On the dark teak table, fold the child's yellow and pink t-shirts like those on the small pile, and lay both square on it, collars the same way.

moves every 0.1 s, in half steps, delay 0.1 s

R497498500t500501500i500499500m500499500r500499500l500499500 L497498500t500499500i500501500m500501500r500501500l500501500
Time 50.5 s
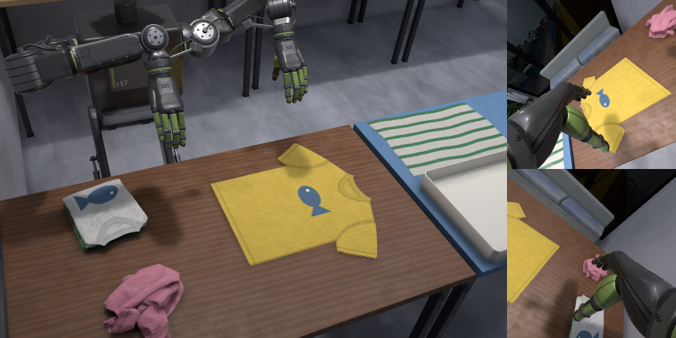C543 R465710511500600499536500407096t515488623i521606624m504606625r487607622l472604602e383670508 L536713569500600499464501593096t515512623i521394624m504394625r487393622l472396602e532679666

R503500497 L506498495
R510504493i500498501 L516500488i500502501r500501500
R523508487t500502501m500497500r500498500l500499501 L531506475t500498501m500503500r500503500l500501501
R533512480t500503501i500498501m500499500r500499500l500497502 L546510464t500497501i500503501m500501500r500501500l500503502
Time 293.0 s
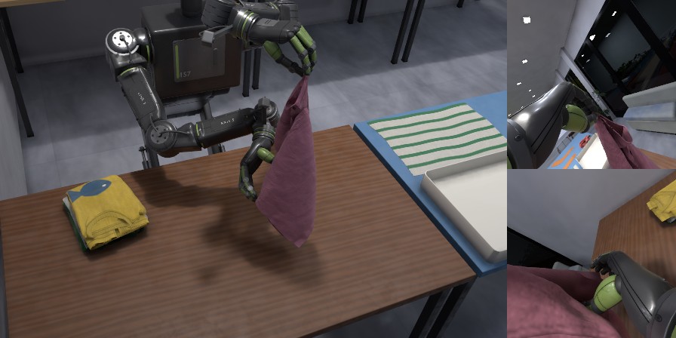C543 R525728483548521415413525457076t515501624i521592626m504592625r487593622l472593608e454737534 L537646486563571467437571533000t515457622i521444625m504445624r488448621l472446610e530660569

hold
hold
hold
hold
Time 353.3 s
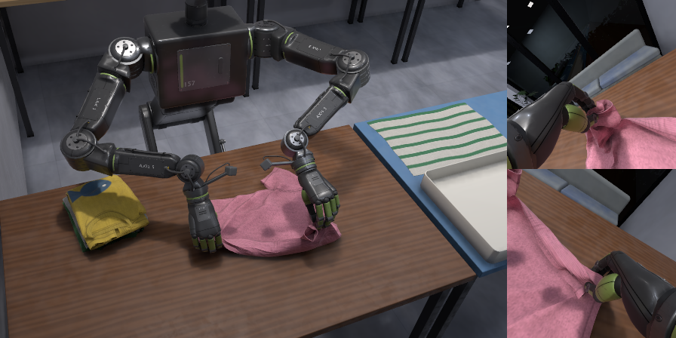C543 R492781478512599509527505404001t516542622i521558625m504557624r487554621l473556609e403731512 L559758480519592465457540581001t516458623i521442625m505443625r488447622l472445609e585697573

L484508550493506498500
L487510548493506498500
L487514545493506495500e512514516
L487518542493506495500e508514512
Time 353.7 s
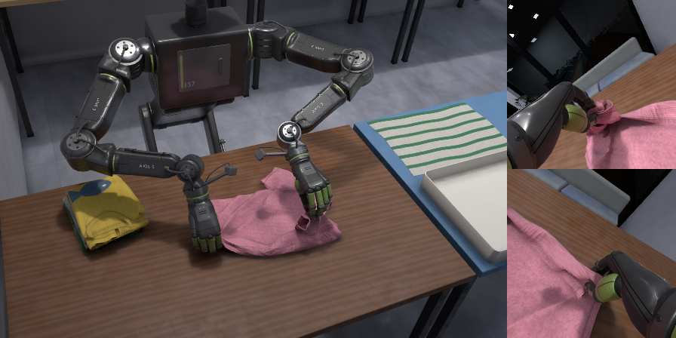C543 R492781478512599509527505404001t516542622i521558625m504557624r487554621l473556609e403731512 L556760490519589459462546580001t516458623i521442625m505443625r488447622l472445609e590699579

L487524539493506498500e508522512
L490532536493506498500e511526512
L491534532494506497500
L493534528494506497500
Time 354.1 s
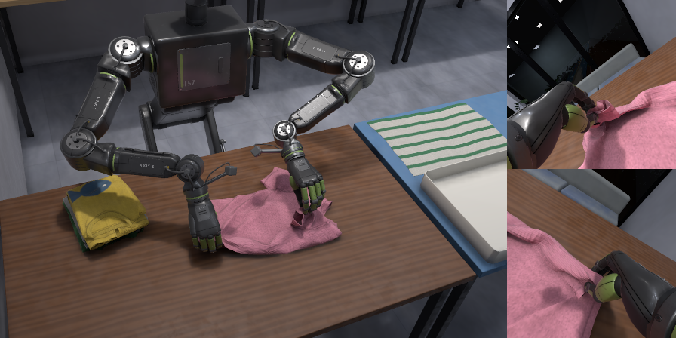C543 R492781478512599509527505404001t516542622i521558625m504557624r487554621l473556609e403730512 L553765498519586453466551579001t516458623i521442625m505443625r488447622l472445609e592703582

L492526521496504498500
L495518513496502498500
L498508507
hold
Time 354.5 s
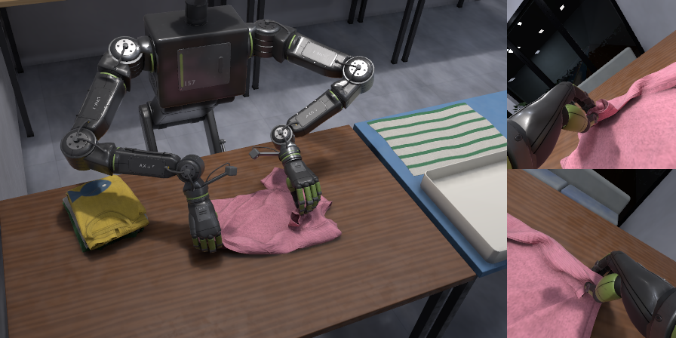C543 R492781478512599509527505404001t516542622i521558625m504557624r487554621l473556609e403730512 L552772503520584449470554578001t516458623i521442625m505443625r488447622l472445609e593709583

L499498501
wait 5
L501502501
L503506503
R500498500t500502499i500497499m501500500r500501500l499501500 L501508504
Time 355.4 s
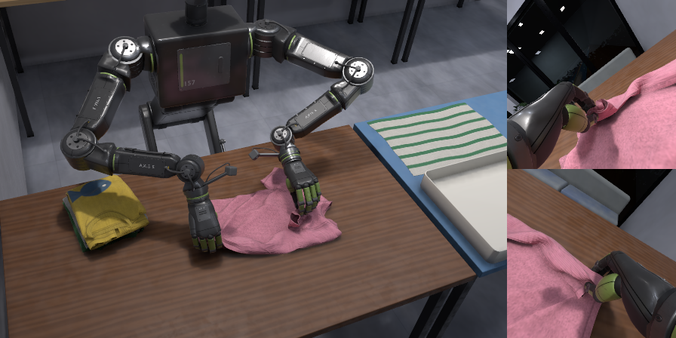C543 R492781478512599509527505404001t516542622i521558625m504557624r487554621l473556609e403730512 L552772503520584449470555578001t516458623i521442625m505443625r488447622l472445609e593709583

R500498497t499494501i500502500m500504501r500506500l499506500 L501508504
R500496497t499490502i500505500m500506501r500509500l500506500 L501508504
R500496494t499488502i500507501m500507501r500510500l500509500 L501508504
R500498494t500490501i500507500m500506500r500508500l500508500 L503508503
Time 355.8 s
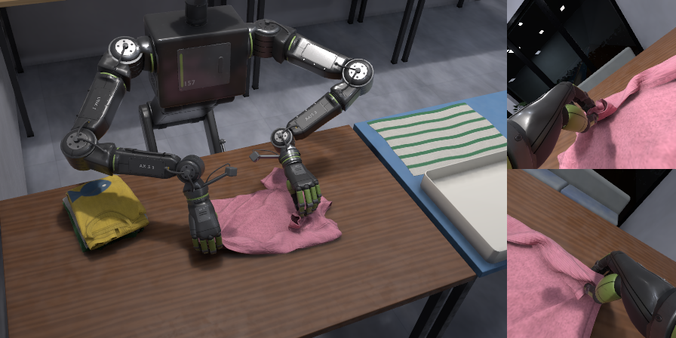C543 R492781477512599509527505404011t515535624i521561625m504561625r487561621l472562609e403730512 L553775503520584449470555578001t516458623i521442625m505443625r488447622l472445609e593711584

R500498494t500493500i500505500m500505500r500505500l500507500 L503508503e496502496
R502496496t500494500i500505500m500505500r500505500l500506500 L500508503
R502496496t500495500i500505500m500505500r500505500l500505500 L500506503
R502498496t500495500i500505500m500505500r500505500l500505500 L500504503
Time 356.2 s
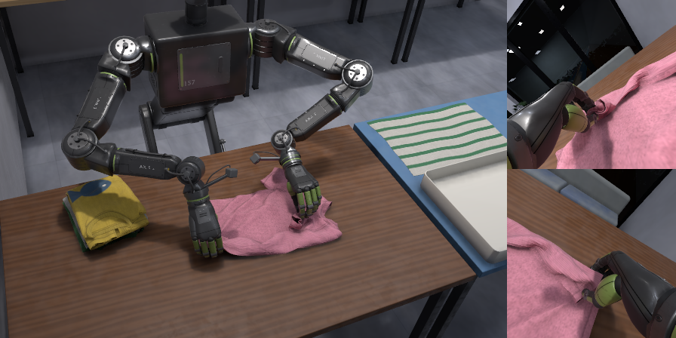C543 R492780476512599509527505404026t515526624i521567625m504567625r487567621l473570609e403730512 L553776504520584449470555578001t516458623i521442625m505443625r488447622l472445609e592712584

R500498494t500495500i500505500m500505500r500505500l500505500
R500498494t500495500i500505500m500505500r500505500l500505500
R500498494t500495500i500505500m500505500r500505500l500505500
R502496496t500495500i500505500m500505500r500505500l500505500
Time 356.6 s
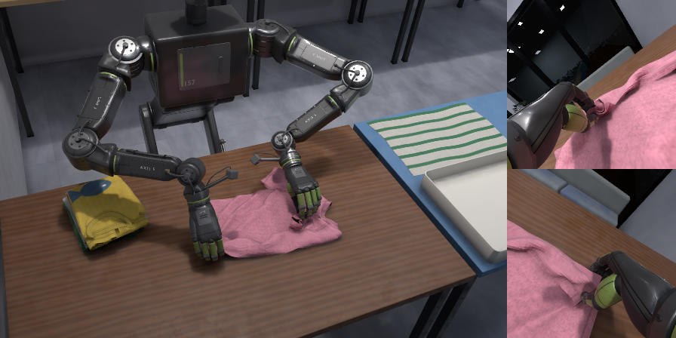C543 R493781474512599509527505404038t515521624i521573625m504573625r487574622l473576609e404730511 L553777504520584449470555578001t516458623i521442625m505443625r488447622l472445609e592712584

R502496496t500495500i500505500m500505500r500505500l500505500
R500498494t500495500i500505500m500505500r500505500l500505500
R500498494t500496500
hold
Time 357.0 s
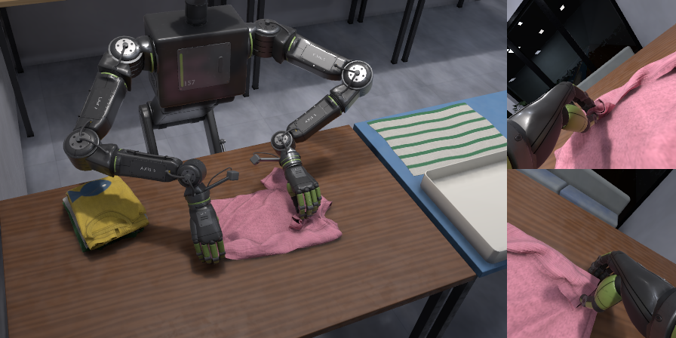C543 R493780473512599509527505404051t515514624i521580625m504580625r487581622l473583610e405729511 L553777504520584449470555578001t516458623i521442625m505443625r488447622l472445609e592712584

hold
R499498501
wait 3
R501496501496500501500
R503494500491500502500
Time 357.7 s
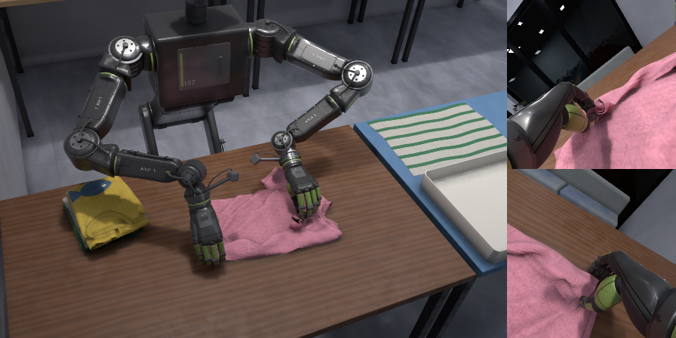C543 R493780472512599508527504404054t515513624i521581625m504581625r487582621l473584609e405729511 L553777504520584449470555578001t516458623i521442625m505443625r488447622l472445609e592712584

R506494500487500504500
R507494502483500505500l500499500
R506494503478502506500
R504496504477502507500t500501500i500499500m500499500r500499500
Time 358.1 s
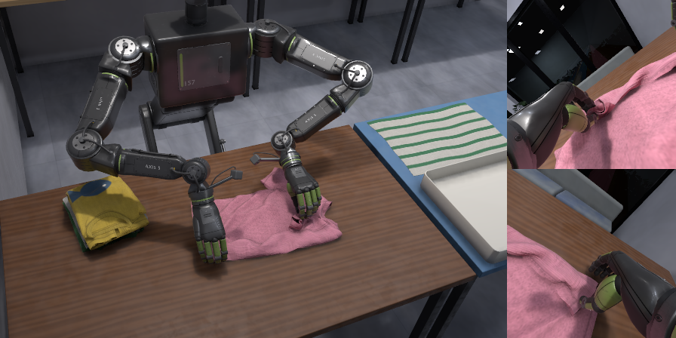C543 R495779472508600495526493404054t515512624i521581625m504581625r487582621l473583609e407730511 L553777504520584449470555578001t516458623i521442625m505443625r488447622l472445609e592712584

R501502504480500505500
R500508506484500504500t500502500
R495510507490500504500t500501500
R493508507494500500500t500501500i500499500r500499500l500499500
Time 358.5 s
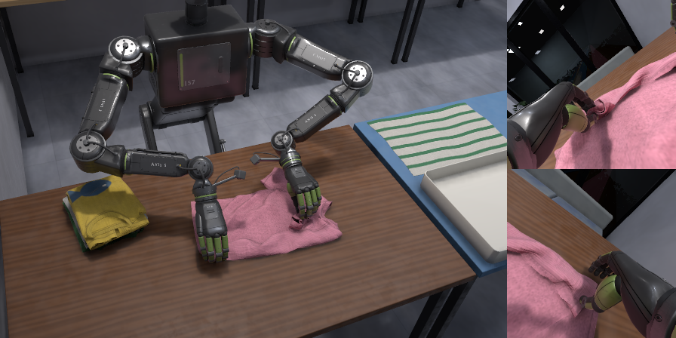C543 R495780472505599484527483405052t515514624i521581625m504581625r487581621l473583609e408732511 L553777504520584449470555578001t516458623i521442625m505443625r488447622l472445609e592712584

R486504502496500498500m500499500
R479500500496500498500t500501500r500496500l500496500
R473496497496500498500r500499500l500499500
R471496494496500498500
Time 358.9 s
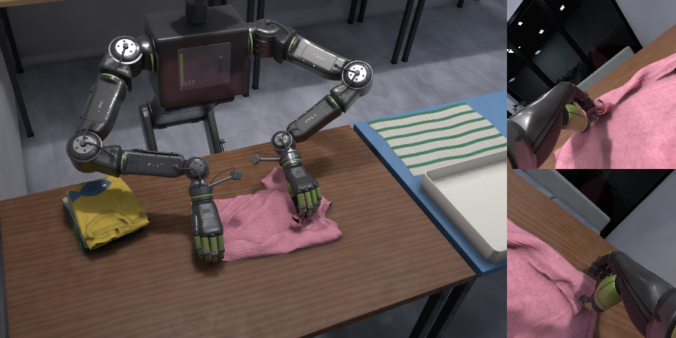C543 R492781472506598480527479406050t515514624i521580625m504580625r487579622l473581609e405733512 L553777504520584449470555578001t516458623i521442625m505443625r488447622l472445609e592712584

R475496493l500502500e477492502
R483498496t500499500r500501500e486492499
R490498498e494496500
hold
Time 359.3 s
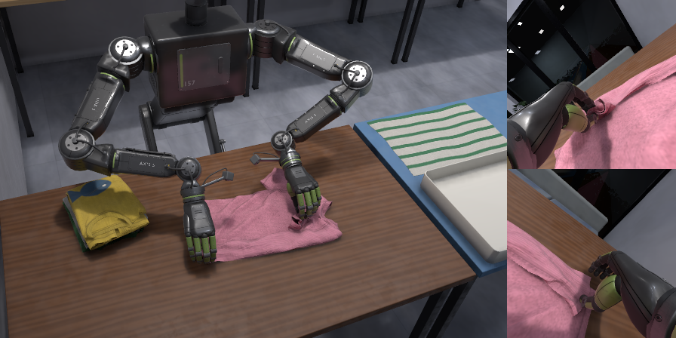C543 R487781471506598479527478406050t515514624i521580625m504580625r487579621l473582609e400732513 L553777504520584449470554578001t516458623i521442625m505443625r488447622l472445609e592712584

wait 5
Rt500500501
hold
hold
Rt499500500
hold
hold
hold
hold
Rt499500499
hold
hold
hold
hold
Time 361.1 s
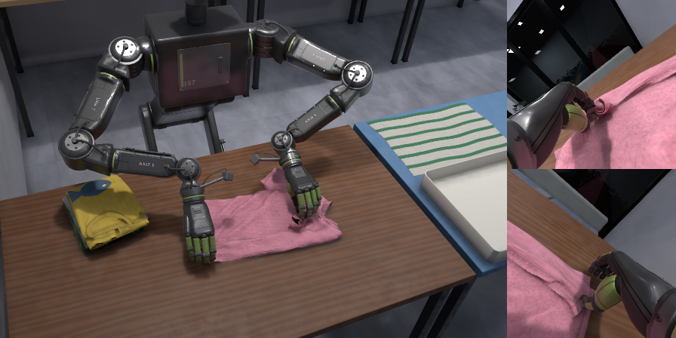C543 R487781471506598479527478406050t515514624i521580625m504580625r487580621l473582609e400731513 L553777504520584449470555578001t516458623i521442625m505443625r488447622l472445609e592712584

Rt500499500
hold
Li500506499
R499492501 Lt500496499i500505499m500501500r500499500l500499500
R499486501 L500498500t499503500i500501499m500498500r500495500l500495500
R499482501 L501496499t499509501i500496500m500495501r500491500l500493500
R499480501 L502494496i500497500m499497500r500493500l500493500
R500480500 L502494496t499513501i500491500m499493500r500491500l500491500
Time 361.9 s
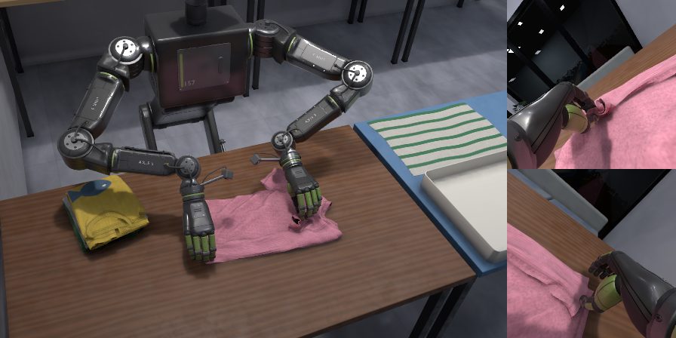C543 R487779471506598479527478406051t515514624i521580625m504580625r487580621l473582609e400730513 L554777503520584449470555578008t515464624i521441625m504440625r488441622l472440609e592712584

R501482501499500499500 L500494494t500505500i500496500m500497500r500496500l500495500
R500482503 L500494494t500508500i500492500m500493500r500492500l500492500
R499482501 L500494497t500503500i500497500m500496500r500496500l500496500
R499482501 L501494499t500506500i500495500m500494500r500494500l500494500
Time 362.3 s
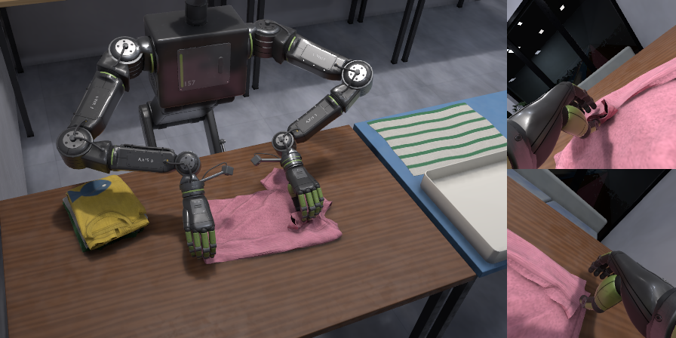C543 R487775471507597478526477406051t515514624i521580625m504580625r487580621l473582609e400729512 L554776502520584449470554578024t515473624i521433625m504434625r488433622l472431609e592712583

R499482501 L501494499r500497500
R499488501
R500494503
hold
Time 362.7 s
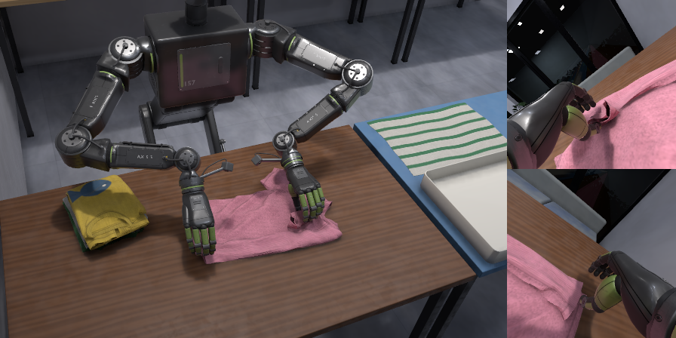C543 R487772471507597478526477406051t515514624i521580625m504580625r487580621l473582609e399728512 L554776502520584449470555578032t515477624i521430625m504429625r487429622l472427609e592711584

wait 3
R498494504500496500500 L497496506501502501500
R494490508501490501500t500501500l500499500 L497492511i500499500r500499500
R490484512503482503500i500499500 L495488518503504500500
R486480518503478503500 L492486524506504500500m500499500l500499500e505484509
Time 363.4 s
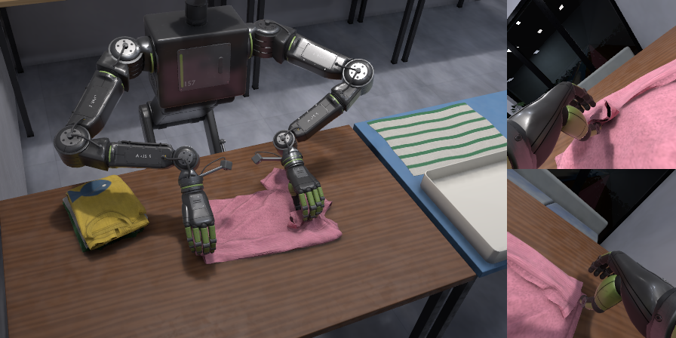C543 R487772471507598479530478407051t515514624i521580625m504580625r487580621l473582609e398727512 L554775503519584449470554579033t515477624i521430625m504429625r487429622l472427609e593711584

R485476519504474502500m500499500 L490484525507504502500e508480512
R486476521507470502500t500501500r500499500 L492484527506506503500t500501500i500499500r500499500l500498500e509480516
R486480521506470503500 L492486527506506503500e511482517
R488482519504470502500e470476509 L492484527507506502500e509488522
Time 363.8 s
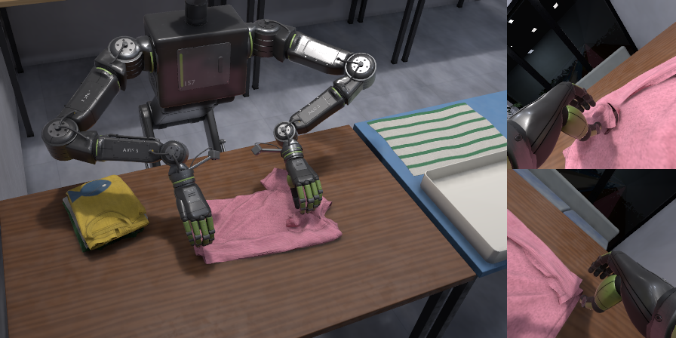C543 R484767475508598484548482414049t515515624i521579625m504579625r487580621l473581609e391723514 L552773508516587453473550582034t515478624i521429625m504428625r487428622l472426609e595707588

R489484521504470502500e473474509 L493484525508510500500e516494532
R492486521503470503500t500501500e477478507 L493482522507518499500e516496542
R493492520501470504500i500499500m500499500 L495486521509524498500
R495490518501470504500 L495484518510526496500t500501500i500499500m500499500
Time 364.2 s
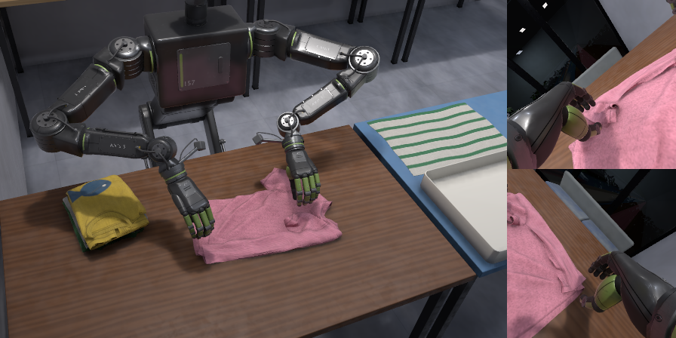C543 R481764480509599490569486429048t515515624i521579625m504579625r487579622l473581609e383717516 L550769514511590457482545588035t515478624i521428625m504428625r487427622l472425609e599704597

R495490518501470501500 L495484518511526498500e514480542
R494492517501470501500t500501500l500499500 L496484520511528498500e513486547
R495492518500468503500t500500501 L496484520510528496500e509484540
R496492520500468503500 L495482518510526496500r500499500e507486534
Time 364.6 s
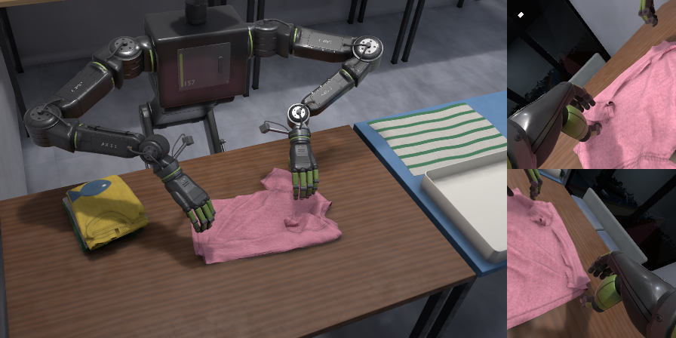C543 R480763484509599493584489446047t515516624i521578625m504578625r487579622l473581609e380714517 L549766518505593463502537593037t514479624i521427625m504427625r487427622l472425609e601700606

R496492517501470504500 L495484518510526499500e503478527
R496494517501470504500t500502500r500499500 L496484517510528499500e503476527
R496492517500470503500t500501499i500499500 L495484515511528498500e502482523
R496494517500470503500 L495486515511526498500t501501500m500499500l501499500e499480514
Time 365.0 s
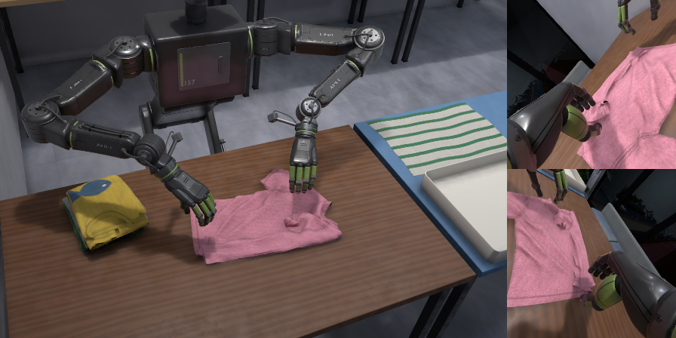C543 R480762487507600495593492465047t515516625i521578625m504578625r487579622l473580609e380713517 L548764521500595469519531593037t514479624i521427625m504427625r487426622l472425609e602697610

R498494518500468503500 L495484515510526496500e499470511
R499492517500468503500t500501500l499499500 L495484515510526496500e497464506
R498496515501470504500t500500501m500499500 L495488515510526496500e493462498
R498494515501470504500 L497488514510528496500i500499500e490456492
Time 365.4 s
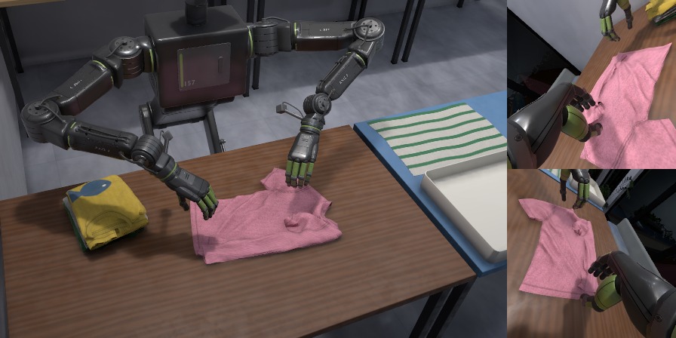C543 R479761491506600497599494490045t515517624i521577625m504578625r487578622l473580609e381712517 L547761525497597478540522589038t515480624i521427625m504426625r487426622l473424609e601689613

R496496517500470503500t500499500 L497488514511528498500e490456492
R496496517500470503500t500500499i500499500r500499500 L497490514511526498500e492474491
R498496518501468504500 L495492515510526496500e499500496
R501496516500472503500 L492492515510526496500e504520499
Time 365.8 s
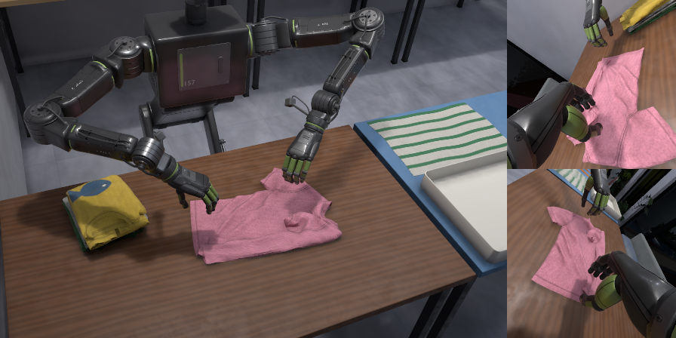C543 R479760494504600499599497510045t515517624i521577625m504577625r487578622l472579609e382713516 L547759527495599485556515582039t515480624i521426625m504426625r487426622l473424609e600683612

R501498510500482503500 L494494511507518499500
Rt500500501
hold
hold
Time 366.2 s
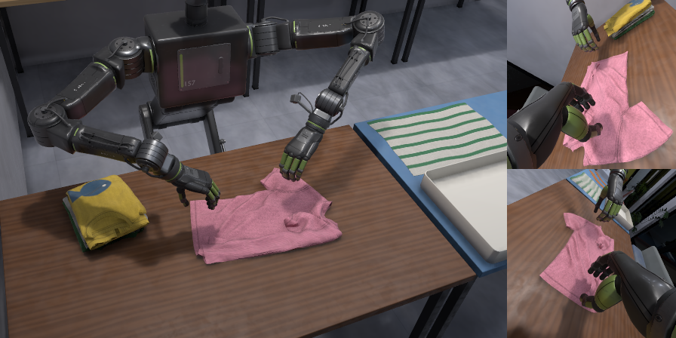C543 R479760496502600500597499524045t515517624i521577625m504577625r487577622l472579609e385713514 L546758530495599491566510574039t515480624i521426625m504426625r487426622l473424609e600686612

hold
hold
R497498508500488500500 L497498508504510499500r500499500l500499500
R498498515500474503500m500499500l500499500 L494496514509522498500e503522492
R498498518500470503500 L492496515506528497500
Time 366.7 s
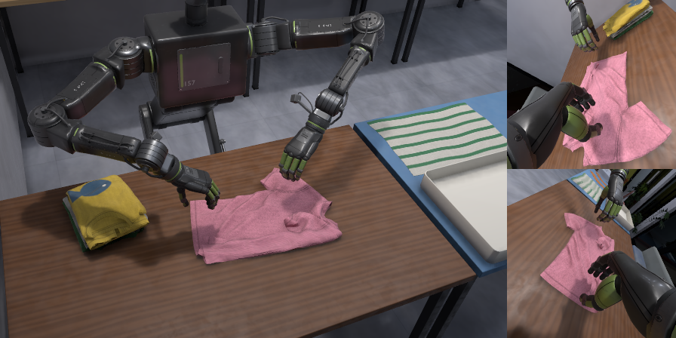C543 R479760497501600500595499530045t515517625i521576625m504577625r487577622l472579609e386713514 L545758531496600493570508571039t515480624i521426625m504426625r487426622l473424609e601688611

R499498517499470501500 L494498517504530499500
R496500517500468500500 L494498517503530497500
R496498517500468500500 L491498517501530499500t500501500m500499500
R498498518500470500500 L492498515500530500500
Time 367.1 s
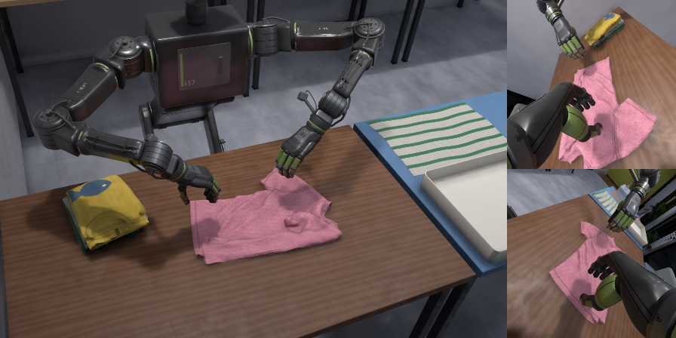C543 R478760501500600500585500552044t515517625i521576625m504576625r487577622l472579609e390714512 L544758534496600497584505554039t515480624i521426625m504426625r487425622l473423609e601691610

R499500517500470500500t500501500r500499500e517498492 L492498515499530499500
R499502517500470500500 L492500515499530499500
R498500515499468501500 L492500515501528499500
R496502517499468501500 L492500515501528499500
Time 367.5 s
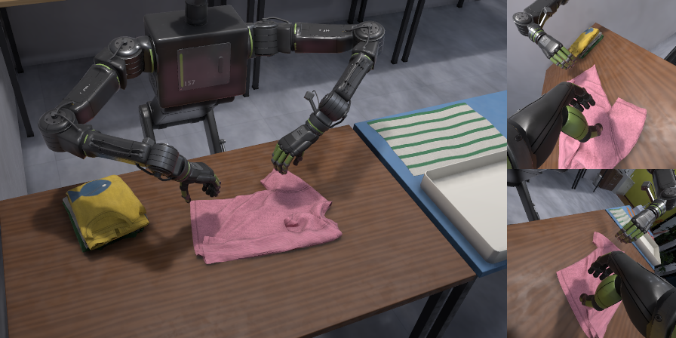C543 R478761504500600500571500570044t515517625i521576625m504576625r487577622l472579609e394714511 L543758537496600498594504533040t515481624i521426625m504425625r487425622l473423609e601693607

R499502517500470500500 L491500514500530500500i500499500e495500480
R499502517500470500500 L489500515500530500500e494496478
R498502518500470500500i500499500 L491502517500530497500
R498504518500470500500 L492502515500530497500
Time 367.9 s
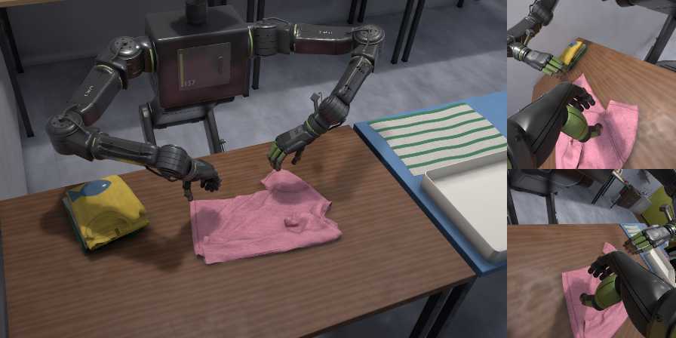C543 R478761507500600500553500585044t515518625i521576625m504576625r487576622l472579609e398715509 L541758540497600499599503512040t515481624i521425625m504425625r487425622l473423609e600693603

R499504517500470500500 L491502514500530500500
R499504514500468500500 L491502514500528500500
R499504517500470500500e526496493 L489504515500528497500r500499500l500499500
R499504517500470500500 L489504515500530497500
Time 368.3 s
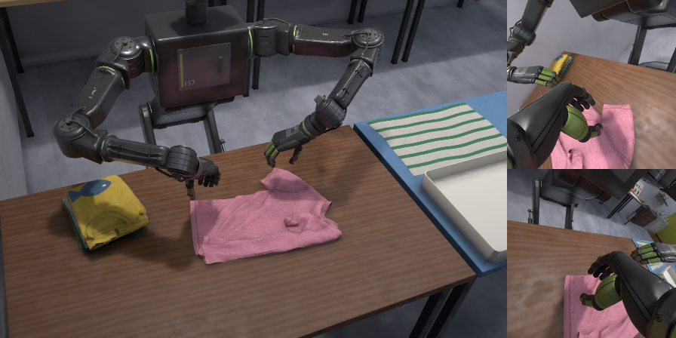C543 R478762510500600500534500594043t515518625i521576625m504576625r487576622l472579609e402716508 L539759543497600499600503492040t515481624i521425625m504425625r487425622l473423609e599694600

R499504517499470499500 L490504512500530500500
R499506517499468501500 L490506512500530500500
R499506517499468501500 L489506515500530497500e490496474
R501506516500470500500 L489506515500530497500e489496473
